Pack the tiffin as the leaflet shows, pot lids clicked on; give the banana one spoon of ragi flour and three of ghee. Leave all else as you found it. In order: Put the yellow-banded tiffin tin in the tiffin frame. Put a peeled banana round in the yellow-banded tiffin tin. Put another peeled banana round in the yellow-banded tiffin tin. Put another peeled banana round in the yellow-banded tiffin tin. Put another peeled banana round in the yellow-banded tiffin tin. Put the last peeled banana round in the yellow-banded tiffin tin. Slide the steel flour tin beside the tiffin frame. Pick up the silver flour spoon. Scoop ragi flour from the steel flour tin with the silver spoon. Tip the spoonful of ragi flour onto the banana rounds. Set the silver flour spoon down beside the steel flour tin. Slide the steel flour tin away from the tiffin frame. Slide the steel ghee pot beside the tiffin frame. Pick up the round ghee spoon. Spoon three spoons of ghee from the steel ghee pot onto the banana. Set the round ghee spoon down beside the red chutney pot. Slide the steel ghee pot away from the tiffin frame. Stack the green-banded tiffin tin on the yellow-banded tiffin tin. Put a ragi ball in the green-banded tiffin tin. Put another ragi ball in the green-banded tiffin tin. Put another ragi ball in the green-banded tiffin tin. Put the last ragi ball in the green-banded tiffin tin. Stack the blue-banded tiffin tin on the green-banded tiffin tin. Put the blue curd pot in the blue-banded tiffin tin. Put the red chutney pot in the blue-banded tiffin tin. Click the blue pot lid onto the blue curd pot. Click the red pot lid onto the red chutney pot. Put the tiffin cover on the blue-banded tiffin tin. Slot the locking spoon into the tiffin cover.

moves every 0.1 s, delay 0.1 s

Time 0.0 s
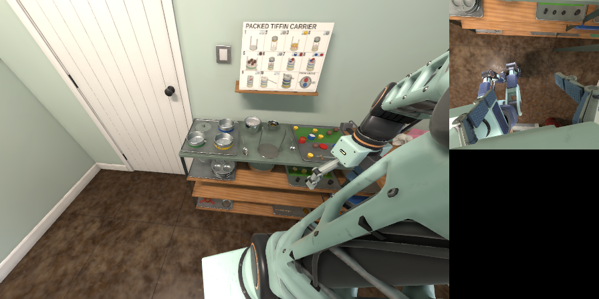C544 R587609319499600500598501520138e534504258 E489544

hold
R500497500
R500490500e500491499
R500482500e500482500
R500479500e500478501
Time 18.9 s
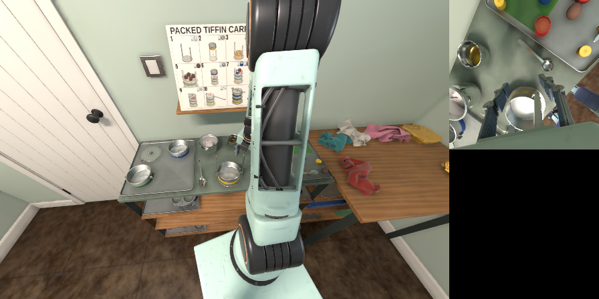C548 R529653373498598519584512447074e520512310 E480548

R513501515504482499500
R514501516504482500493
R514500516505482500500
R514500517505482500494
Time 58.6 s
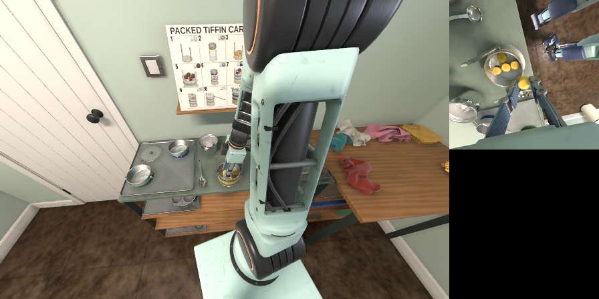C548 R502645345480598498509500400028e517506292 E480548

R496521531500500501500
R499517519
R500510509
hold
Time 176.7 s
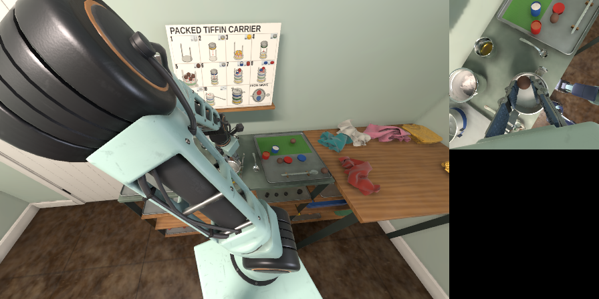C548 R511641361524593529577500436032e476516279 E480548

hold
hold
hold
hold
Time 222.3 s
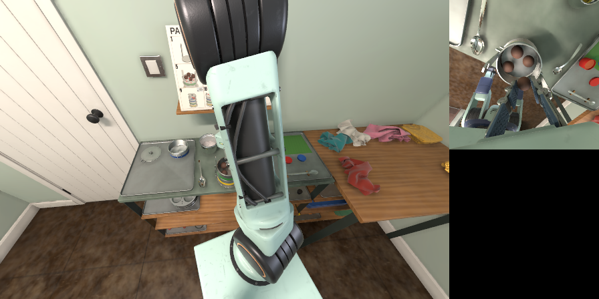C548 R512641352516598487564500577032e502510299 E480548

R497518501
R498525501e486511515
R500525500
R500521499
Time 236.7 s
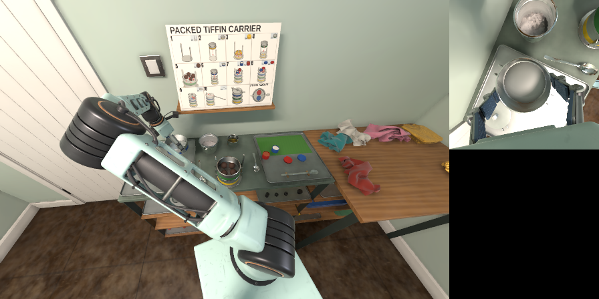C548 R439643386517597517568501427114e452545297 E480548

R526473480500518499500
R529475482500519499500
R532477483499519499500
R534479485499518499500
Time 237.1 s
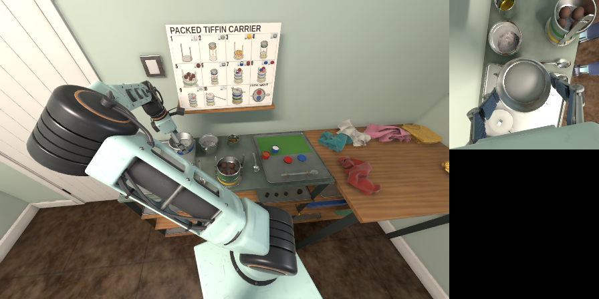C548 R453630376521597511543501409114e457535288 E480548

R536480486500518499500
R537480487500518499500
R537481487499518499500
R538482488499519500500e508491494
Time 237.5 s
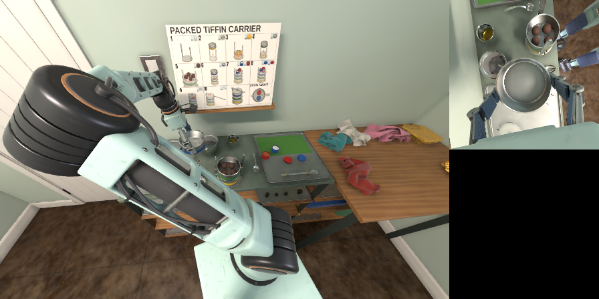C548 R466623371523597505520501402114e461530285 E480548

R538482488500519500500e507491494
R537482487500518499500
R538481487500518499500
R537482488500518499500
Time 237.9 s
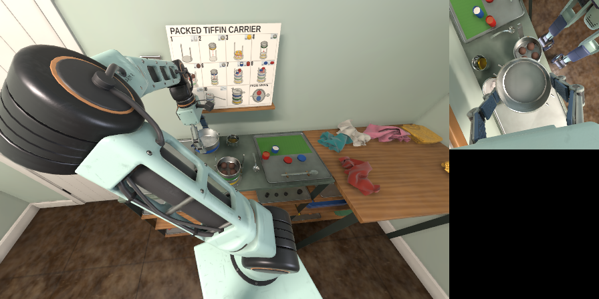C548 R483615365523597498491500400114e465525282 E480548

R537483488499518499500
R536485488499518499500
R532490489500518499500
R527498490500518499500
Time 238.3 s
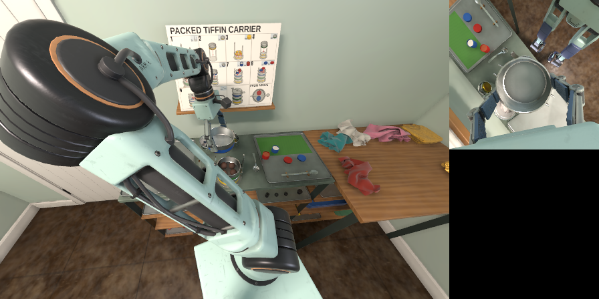C548 R500608359522597491461500408114e470521281 E480548

R520510493499518499500
R515518496500517500500
R508521498500514500500
R503518498500510500500
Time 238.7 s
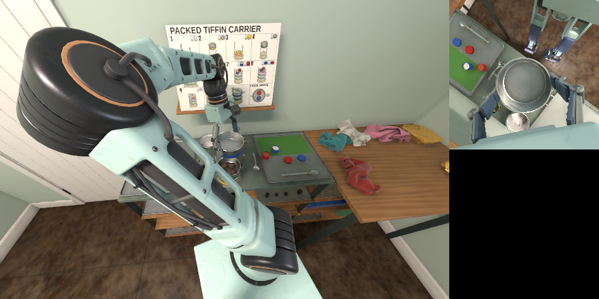C548 R507614357519597486441500419114e468523285 E480548

R500511499500505499500
hold
R500500500
hold
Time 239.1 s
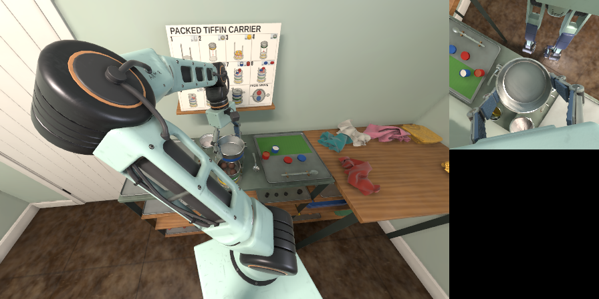C548 R507618357519597484436500423114e466526288 E480548

hold
hold
R502501499
R503504498
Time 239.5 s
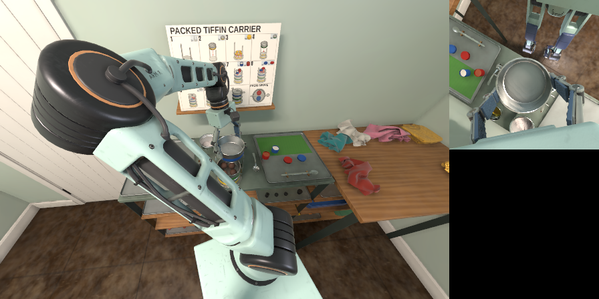C548 R507618357519597484436500423114e466526288 E480548

R500508500500501501500
R495510503
R495512503500500500500
R498512501
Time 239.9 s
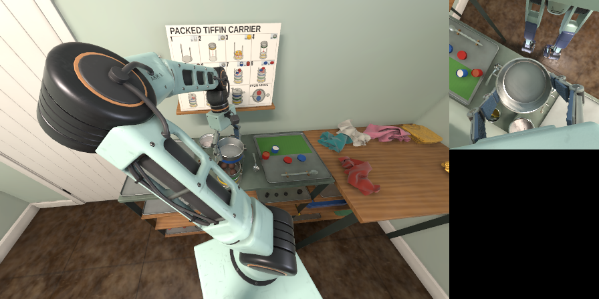C548 R506622357518597484435500424114e466526289 E480548

R500514500
R499517500
R498519500
R499520500
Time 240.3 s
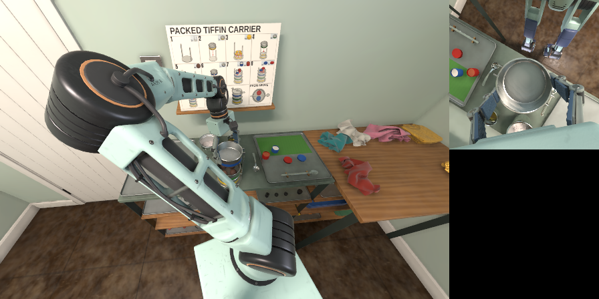C548 R506629357518597484435500424114e464529291 E480548

R498520500
R498519500
R498518501
R497517501
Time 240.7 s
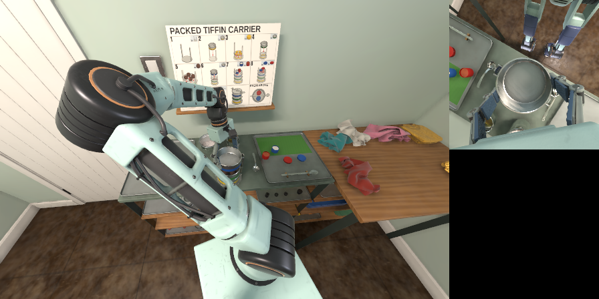C548 R506637357518597484435500424114e462532295 E480548

R497515501
R498512500
R498507500
R497502500
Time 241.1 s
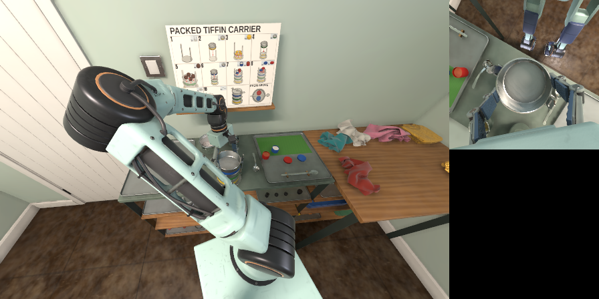C548 R506643357519597484435500424114e461534297 E480548

hold
hold
R500500500
R503500501
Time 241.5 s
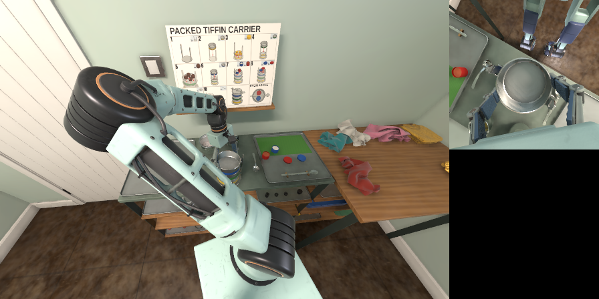C548 R505643357518597484435500424114e460534297 E480548

hold
hold
hold
R501500500
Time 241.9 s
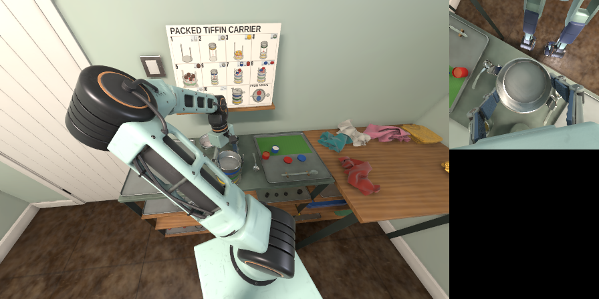C548 R506643357518597484435500424114e461534298 E480548

hold
hold
hold
hold
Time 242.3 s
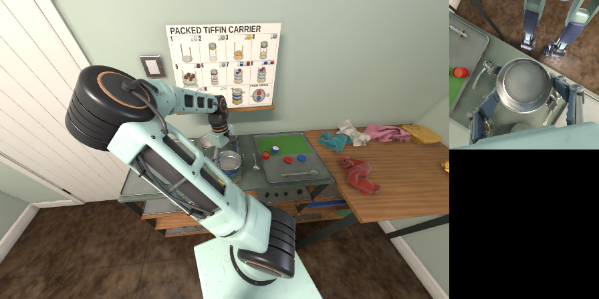C548 R506643357518597484435500424114e461534298 E480548

hold
hold
hold
hold
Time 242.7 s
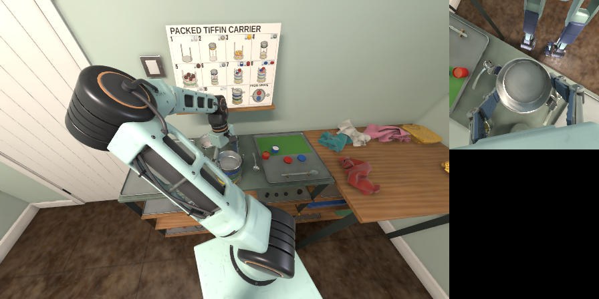C548 R506643357518597484435500424114e461534298 E480548

hold
hold
hold
hold
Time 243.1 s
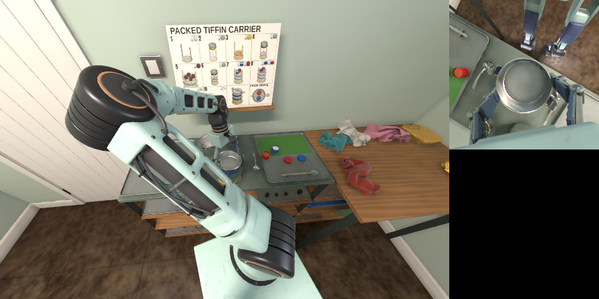C548 R506643357518597484435500424114e461534298 E480548

hold
hold
hold
hold
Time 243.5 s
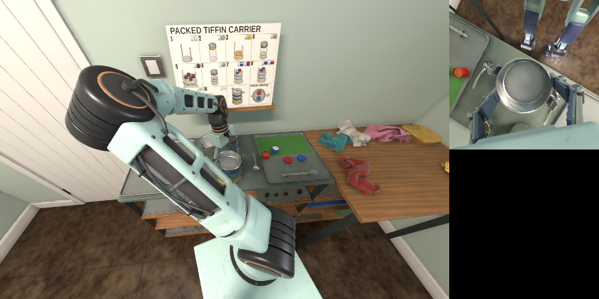C548 R506643357518597484435500424114e461534298 E480548

hold
hold
hold
hold
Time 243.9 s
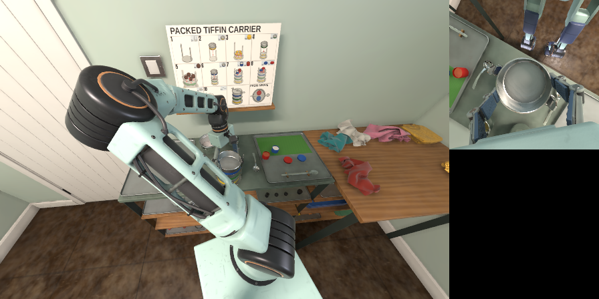C548 R506643357518597484435500424114e461534298 E480548

hold
hold
hold
hold
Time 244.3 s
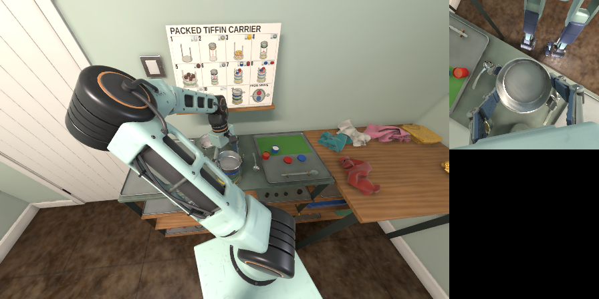C548 R506643357518597484435500424114e461534298 E480548

hold
hold
R500501500500500500517
hold
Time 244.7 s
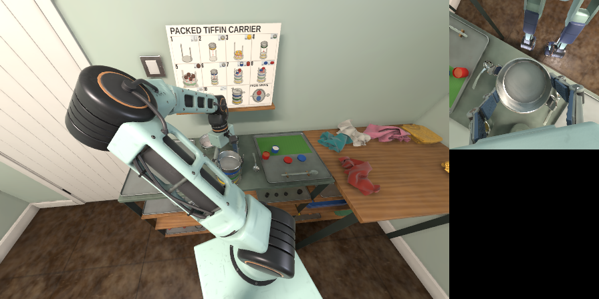C548 R506643357518597484435500424114e461534298 E480548

hold
R500500500
hold
hold
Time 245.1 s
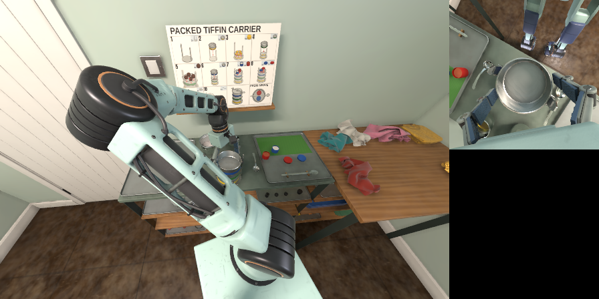C548 R506643357518597484435500424131e461534298 E480548

R500494500
R500483500e501496492
R505474501500498500495
R515471502500495501500
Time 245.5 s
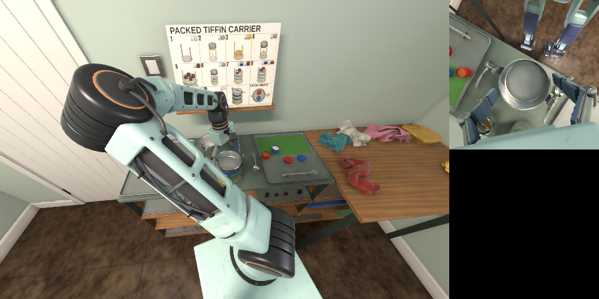C548 R506638357518597485436500423131e461533296 E480548

R526478505500490502484
R536492508500486503500
R541503511501483504484
R541506513501483504500
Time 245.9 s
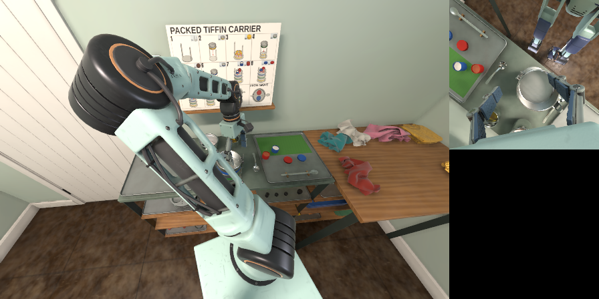C548 R519632360517598488450498414113e469526297 E480548

R541506515501483504484
R540507518501482504500
R541509521502482505485
R540511523502482505500
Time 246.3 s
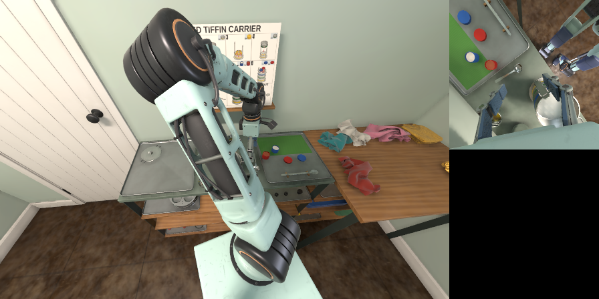C548 R539636368512599494478497402088e487522311 E480548

R538511525502482504486
R538511525503483504500
R538512527503483505487e534510530
R538512528502482505500e534514530
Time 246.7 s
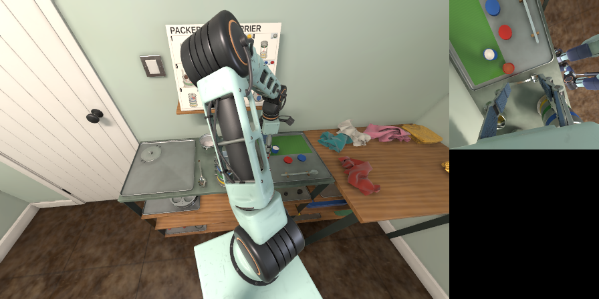C548 R554640377507600499501499400072e498523321 E480548

R536513529502482504490e536517529
R535513529502482504500e536519527
R533513531501482503500
R529513533500482501500
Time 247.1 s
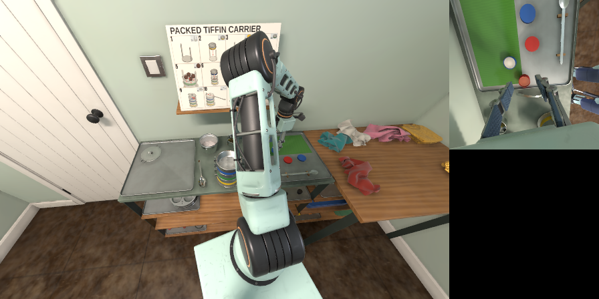C548 R571646392500600501532501405058e517534337 E480548

R522513529500485500500
R513512520500491500500
R505509511500495499500
R501505504501498499500
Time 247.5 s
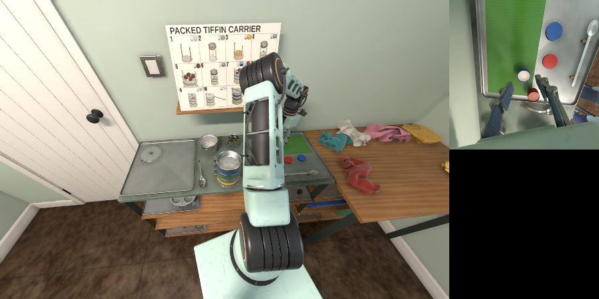C548 R578651401499600499546500411058e524542343 E480548

hold
hold
hold
hold
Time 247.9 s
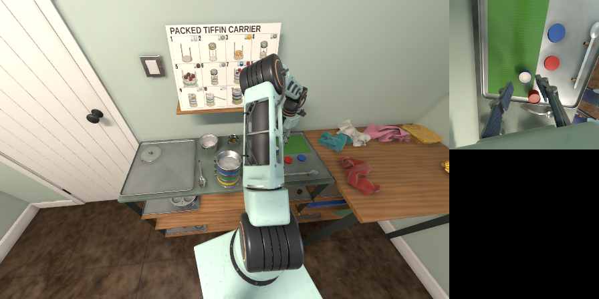C548 R578651401500600500547500412058e525543344 E480548

hold
hold
hold
hold
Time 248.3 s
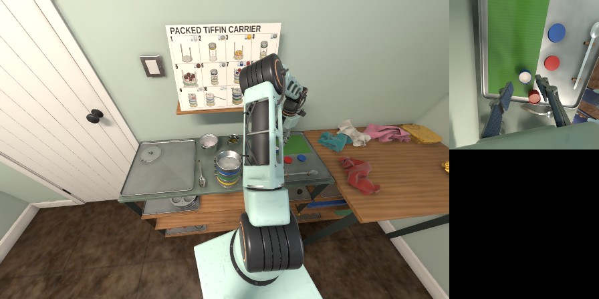C548 R578651401500600500547500412058e525543344 E480548

hold
hold
hold
hold
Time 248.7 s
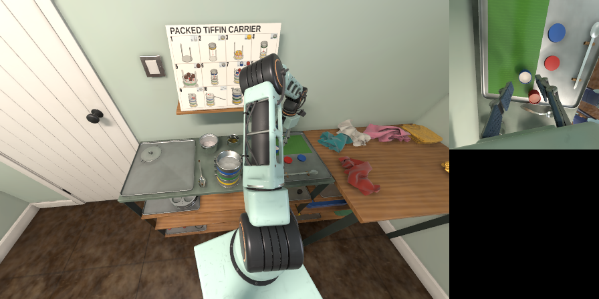C548 R578651401500600500547500412058e525543344 E480548

hold
hold
hold
hold
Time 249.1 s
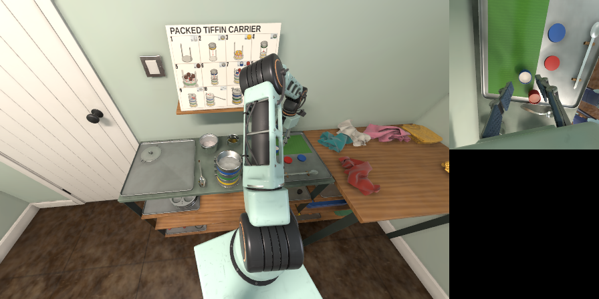C548 R578651401500600500547500412058e525543344 E480548

hold
hold
hold
hold
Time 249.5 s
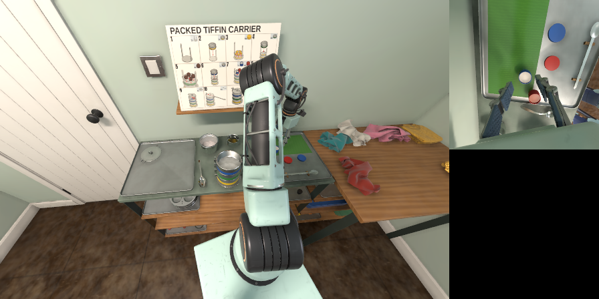C548 R578651401500600500547500412058e525543344 E480548

hold
hold
hold
hold
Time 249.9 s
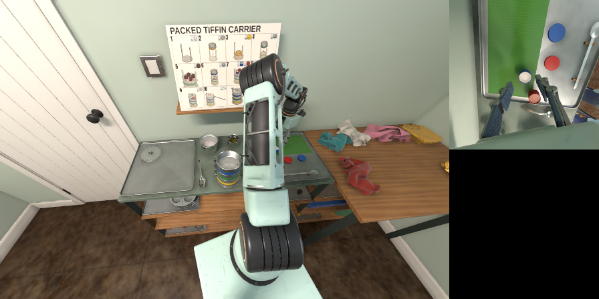C548 R578651401500600500547500412058e525543344 E480548

hold
hold
hold
hold
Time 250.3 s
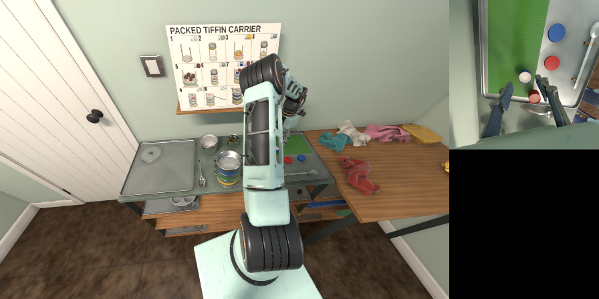C548 R578651401500600500547500412058e525543344 E480548

hold
hold
hold
hold
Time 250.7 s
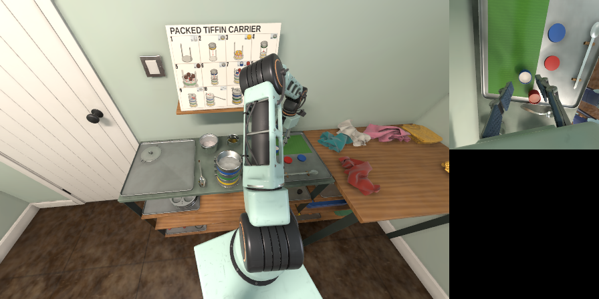C548 R578651401500600500547500412058e525543344 E480548

hold
hold
hold
hold
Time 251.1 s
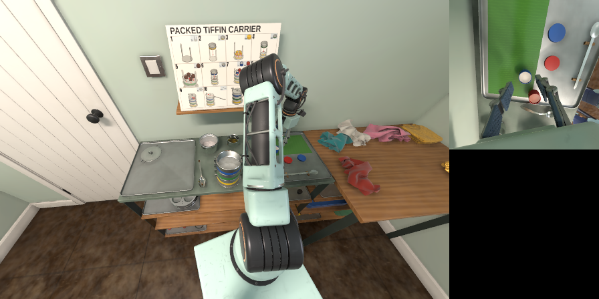C548 R578651401500600500547500412058e525543344 E480548

hold
hold
hold
R500508500
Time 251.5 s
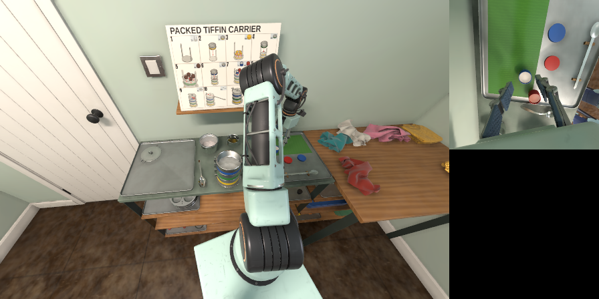C548 R578651401500600500547500412058e525543344 E480548

R501516499
R501524499
R500528499
R500524499
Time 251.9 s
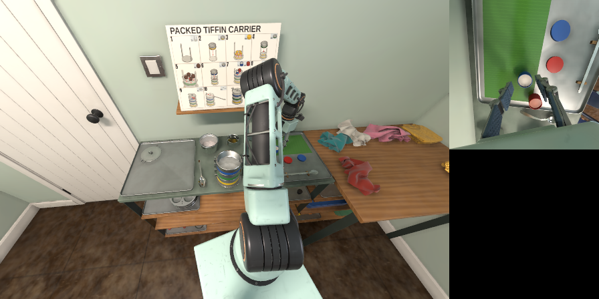C548 R578659401500600500547500412058e525546345 E480548

R500516499
R500507500
hold
hold
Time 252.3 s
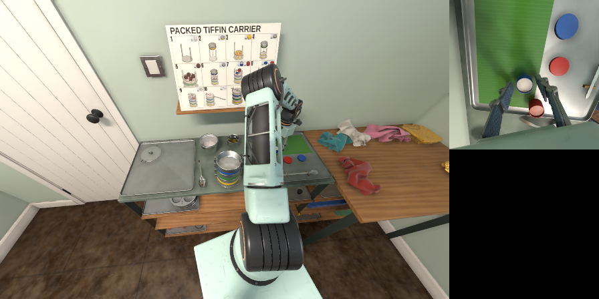C548 R578665401500600500547500412058e526549347 E480548

R500500500500500500477
hold
hold
hold
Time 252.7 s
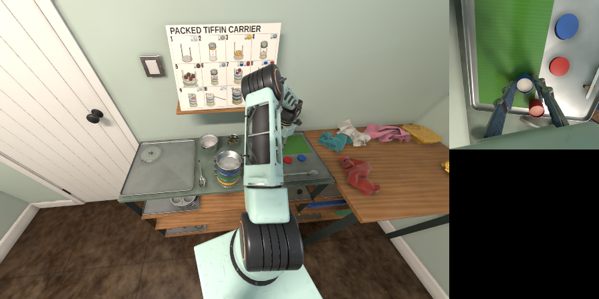C548 R578665401500600500547500412040e526549347 E480548

hold
hold
R500498499500500500493
R500488497500499500504
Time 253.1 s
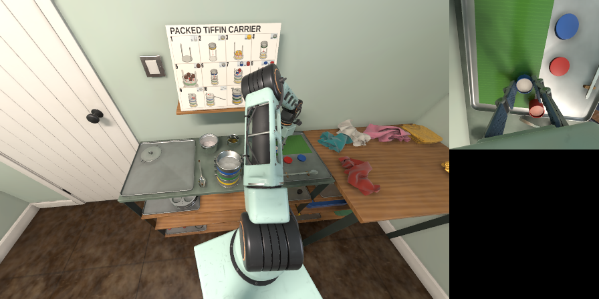C548 R578665401500600500547500412039e526549347 E480548

R500476493500498500500
R496467483500493500500
R491464473500488500500e488465476
R480465470499485500500
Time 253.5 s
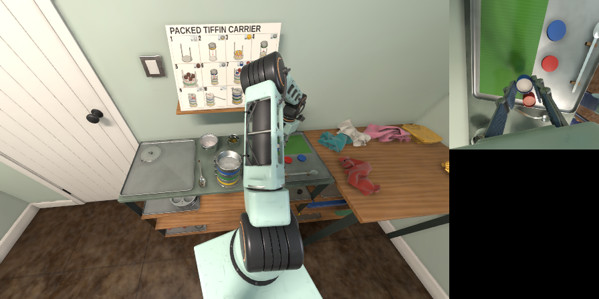C548 R577654395500600501553501415039e525542343 E480548

R469468472499484500500
R461473477499483500500
R457476480498483500500
R455480483498483500500
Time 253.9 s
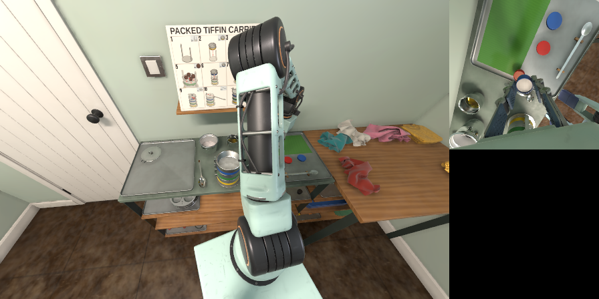C548 R561640383500600501574500433039e515523325 E480548

R452482484499483500500
R451482485499483500500
R452482486499483501500
R452483486499484501500
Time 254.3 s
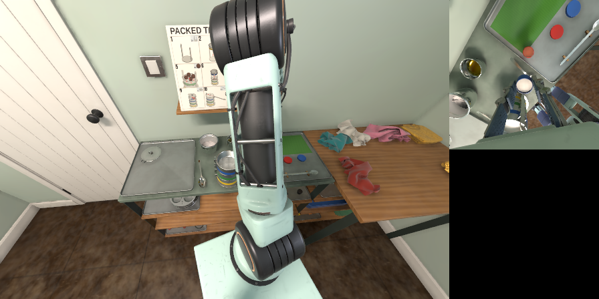C548 R543633378501600501587500451039e510516314 E480548

R452483486499484500500
R452483484499483500500
R453484482499482501500
R456486478500482501500
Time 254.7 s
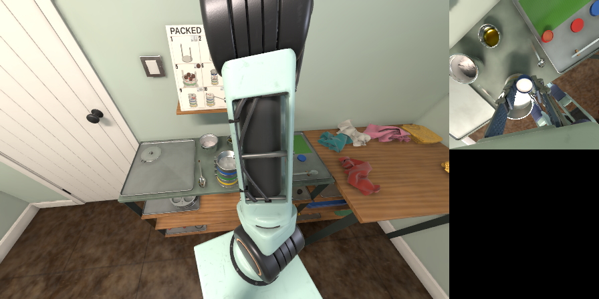C548 R522626371501600500597499475039e508509300 E480548

R461490473500482501500
R476498466499484500500
R490506462499486500500
R498511470499490501500
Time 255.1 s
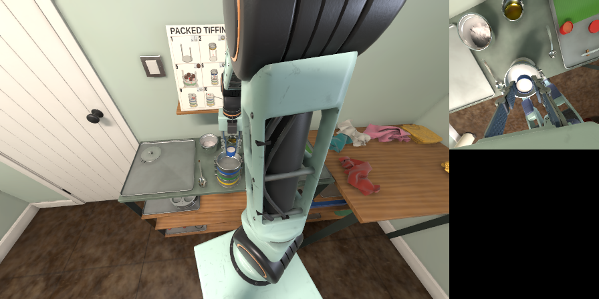C548 R508624358501600500600499501039e513505287 E480548

R500511481499494501500
R500507493
R500503498
hold
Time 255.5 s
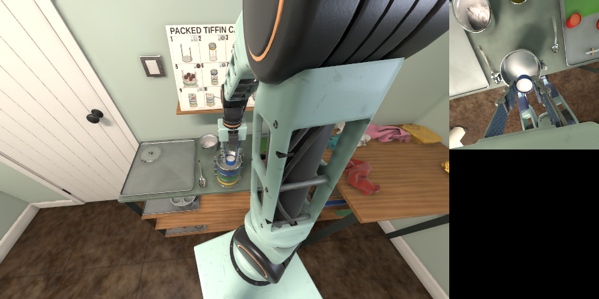C548 R508627351500600500600500509039e517504282 E480548

hold
hold
hold
hold
